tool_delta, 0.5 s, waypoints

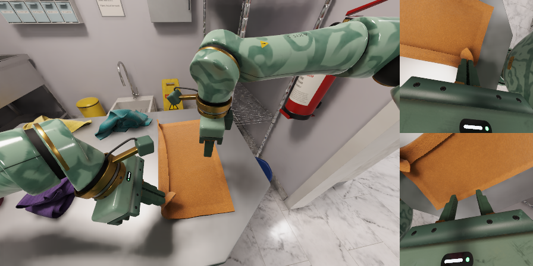R 23 270 251, -3 100 9, 6 -8 99, 43. L -94 315 127, 46 88 11, 23 0 -97, 3. Base. Head -10 42. Camera 1218, 0 67 74, 100 0 0

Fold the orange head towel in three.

R465431519508495541500 L500500499500500500499 B500500500
